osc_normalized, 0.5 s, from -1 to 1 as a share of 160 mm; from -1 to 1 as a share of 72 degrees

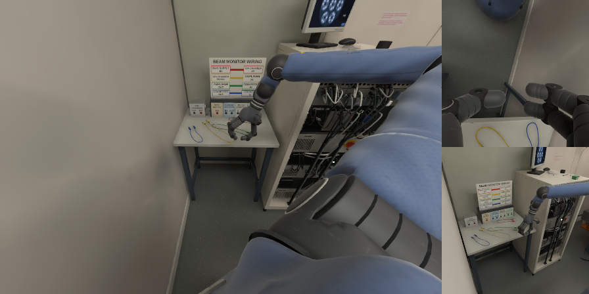R 540 -507 204, 16 37 -91, 42 81 40, 27, tips 0 -26 159, 15 24 160, -15 24 160. Base. Head -39 40. Camera 119 -62 662, 60 -47 -65, -62 -78 0

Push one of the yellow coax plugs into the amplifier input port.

[-0.015, -0.107, -0.022, -0.075, 0.026, -0.001, 0.65, 0.000, 0.000, 0.000, 0.000, 0.000, 0.000, 0.000, 0.000, 0.000, 0.000, 0.000, 0.000, 0.000, 0.000]
